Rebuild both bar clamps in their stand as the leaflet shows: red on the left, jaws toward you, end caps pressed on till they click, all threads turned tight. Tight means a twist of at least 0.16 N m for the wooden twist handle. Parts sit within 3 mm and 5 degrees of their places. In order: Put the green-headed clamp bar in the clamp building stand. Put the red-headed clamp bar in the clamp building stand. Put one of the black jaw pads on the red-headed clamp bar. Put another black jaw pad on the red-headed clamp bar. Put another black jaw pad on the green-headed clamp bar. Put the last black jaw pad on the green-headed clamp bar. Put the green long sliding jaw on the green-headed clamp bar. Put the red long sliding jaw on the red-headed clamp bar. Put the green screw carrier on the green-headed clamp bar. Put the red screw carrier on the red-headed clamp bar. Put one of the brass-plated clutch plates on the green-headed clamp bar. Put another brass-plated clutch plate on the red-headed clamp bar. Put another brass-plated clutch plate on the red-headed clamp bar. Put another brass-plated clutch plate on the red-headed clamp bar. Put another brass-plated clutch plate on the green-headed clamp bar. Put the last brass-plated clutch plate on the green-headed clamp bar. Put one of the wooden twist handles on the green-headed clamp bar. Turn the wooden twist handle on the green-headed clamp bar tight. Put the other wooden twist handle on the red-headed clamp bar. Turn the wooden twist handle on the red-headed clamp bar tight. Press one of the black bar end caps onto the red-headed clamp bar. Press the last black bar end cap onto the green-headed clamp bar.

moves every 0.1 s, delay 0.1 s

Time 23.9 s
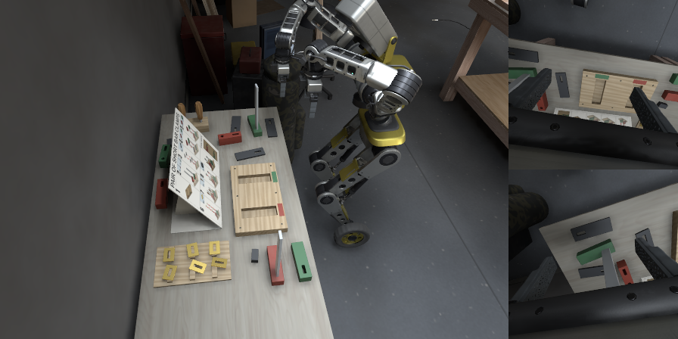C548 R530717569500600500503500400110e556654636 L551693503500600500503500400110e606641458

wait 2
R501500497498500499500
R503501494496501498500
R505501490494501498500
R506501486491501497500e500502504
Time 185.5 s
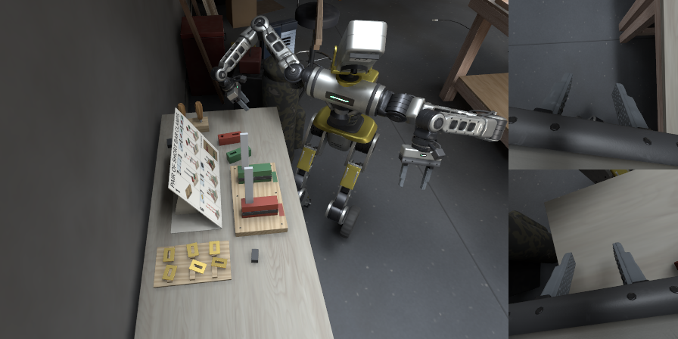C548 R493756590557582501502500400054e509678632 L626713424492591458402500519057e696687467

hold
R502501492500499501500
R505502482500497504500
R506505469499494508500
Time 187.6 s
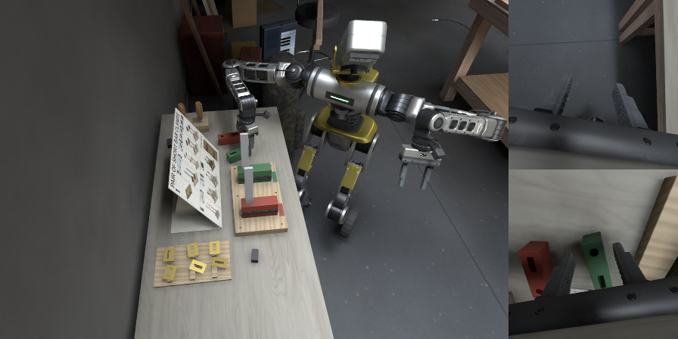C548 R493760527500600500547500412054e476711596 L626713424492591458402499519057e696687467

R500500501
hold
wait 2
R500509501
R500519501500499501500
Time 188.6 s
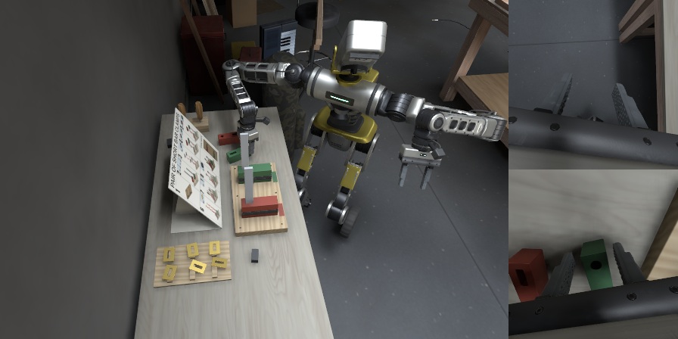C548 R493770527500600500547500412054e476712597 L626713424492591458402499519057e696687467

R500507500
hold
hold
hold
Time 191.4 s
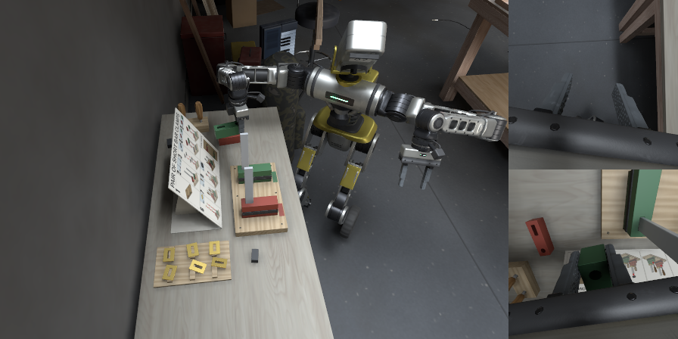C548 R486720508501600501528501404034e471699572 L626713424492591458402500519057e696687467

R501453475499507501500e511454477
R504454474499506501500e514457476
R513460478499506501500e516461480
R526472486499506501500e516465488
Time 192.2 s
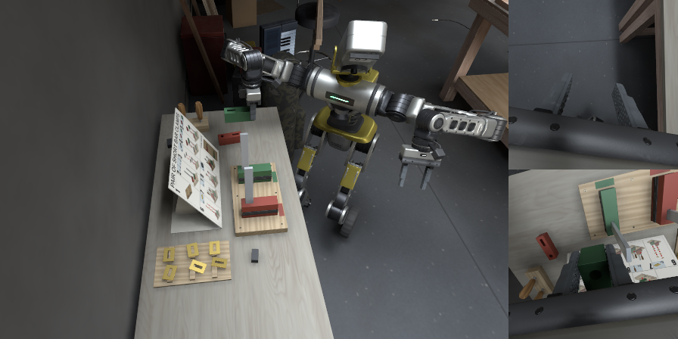C548 R500698499500600500511500401034e480669562 L626713424492591458402499519057e696687467

R509506513e498502511
R503502506
hold
R500499500
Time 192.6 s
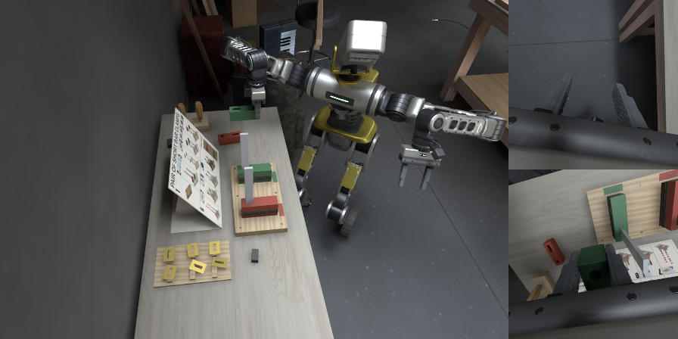C548 R503700504500600500510500401034e479669567 L626713424492591458402499519057e696687467

hold
hold
R503499493499500501500
R506499485
R508499477500500502500
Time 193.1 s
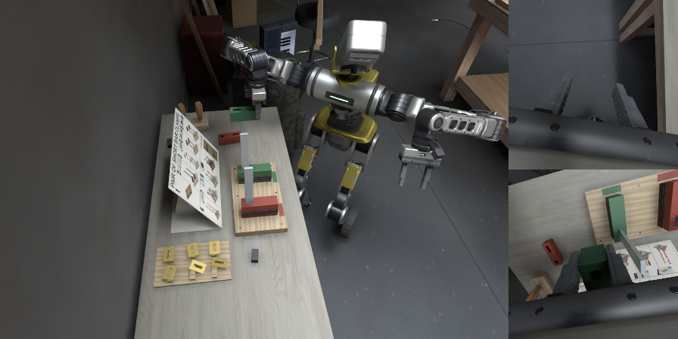C548 R504700502500600500511500401034e480669567 L626713424492591458402500519057e696687467

R510499473499500502500
R511499471
R511500472499499501500
R508502478
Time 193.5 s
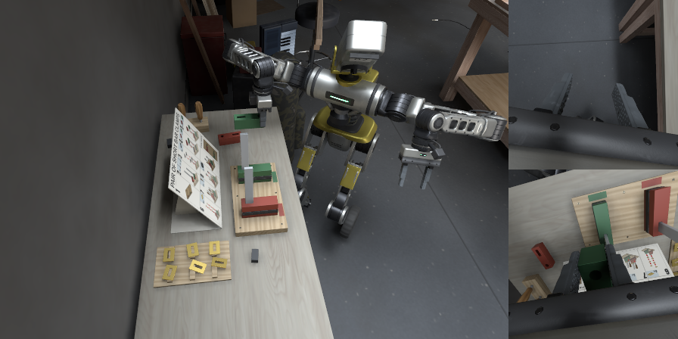C548 R508700490499600499511499401034e483666556 L626713424492591458402500519057e696687467

R505505486499500501500
R502506493
R501507498
R500509500
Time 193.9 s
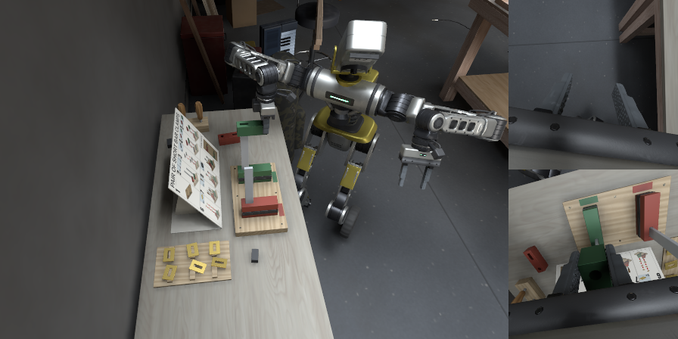C548 R510703484498600498511498401034e485666550 L626713424492591458402500519057e696687467

R500514501e497503503
R501527500e495507503
R501538500e492513502
R501547500e491518500
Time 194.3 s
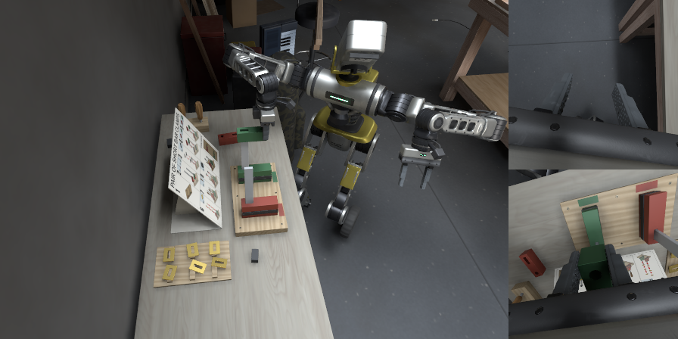C548 R510712485498600498511498401034e483668551 L626713424492591458402499519057e696687467

R501552500e491520499
R501553500e492520498
R501551500e493520497
R502544501e495517496
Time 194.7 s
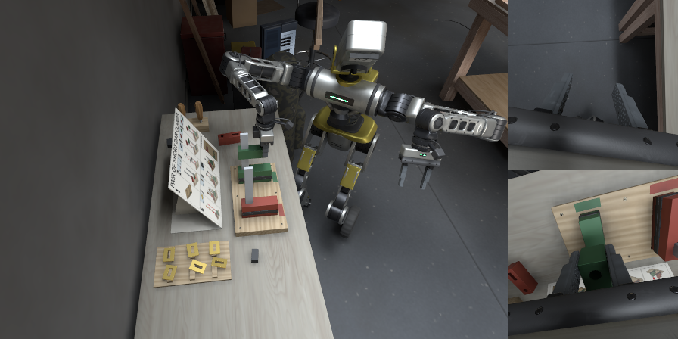C548 R510735485498600498511499401034e479677550 L626713424492591458402499519057e696687467

R502534501e497513496
R502522500e499508496
R502513500
R502506500
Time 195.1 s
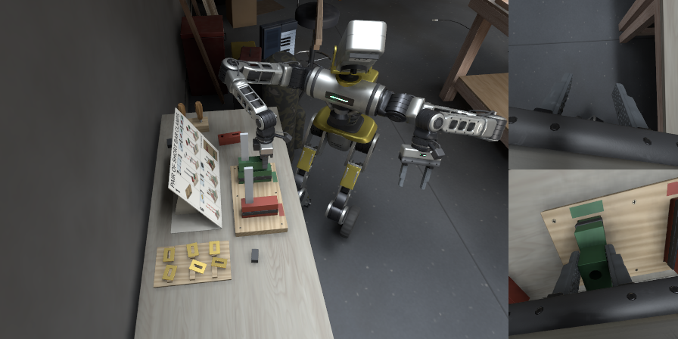C548 R510749485498600498511498401034e478683549 L626713424492591458402500519057e696687467

hold
hold
R502501501500500500520
hold
R500501500
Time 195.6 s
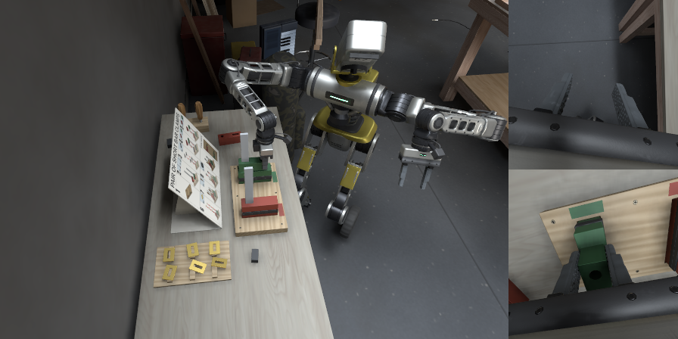C548 R510749485498600498511499401046e478683548 L626713424492591458402500519057e696687467

hold
R499498500
R500491500
R500483500
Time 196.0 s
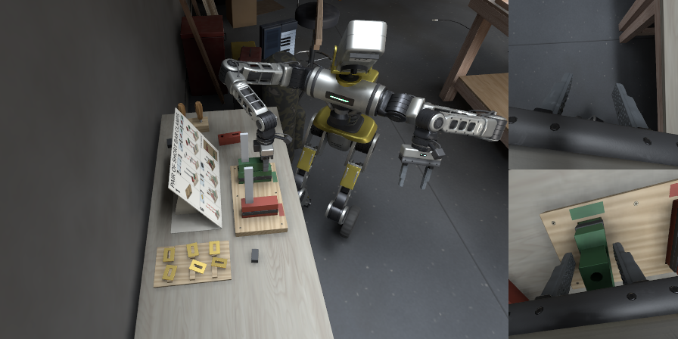C548 R510750485498600498511499401054e478683549 L626713424492591458402499519057e696687467

R500474500
R502467502
R507465512
R513467523
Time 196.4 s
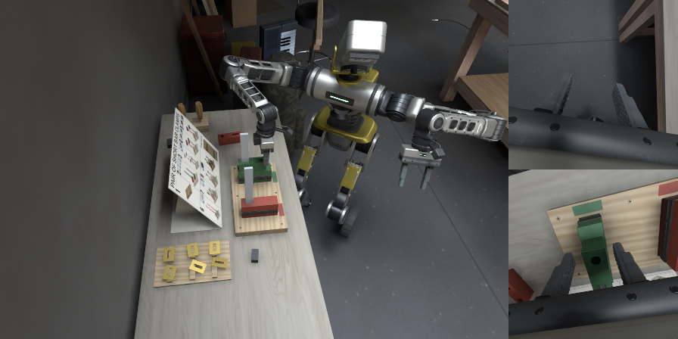C548 R511739485498600498511498401054e478680550 L626713424492591458402499519057e696687467

R517467529e501483519
R518465530e503482519
R517461528e504483518
R515458525e506483514
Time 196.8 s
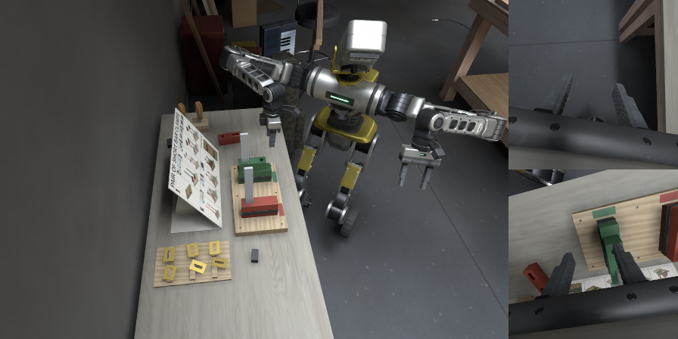C548 R517724496498600498511498401054e479673558 L626713424492591458402499519057e696687467

R509454515e508482508
R502452504e509483501
R493457487e510485491
R485466473e511488482
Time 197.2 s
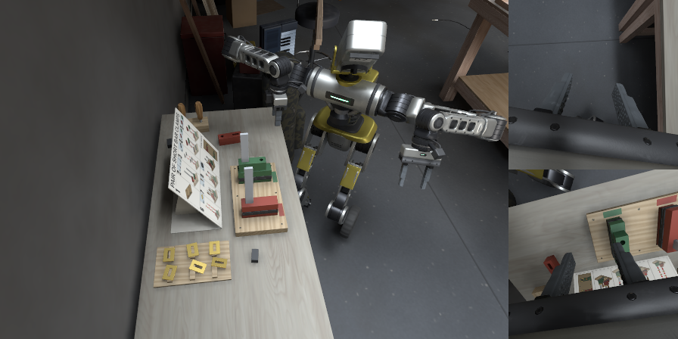C548 R521705503498600498511498401054e482666562 L626713424492591458402499519057e696687467

R480478466e510493478
R479489465e509497477
R483496472
R488499481
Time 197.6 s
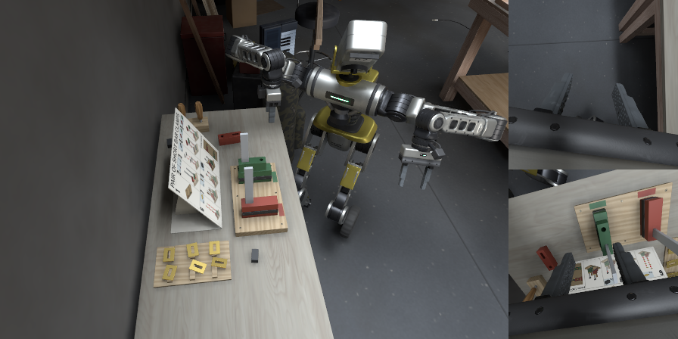C548 R514694490499600498511499401054e486662553 L626713424492591458402500519057e696687467

R494500490
hold
hold
hold
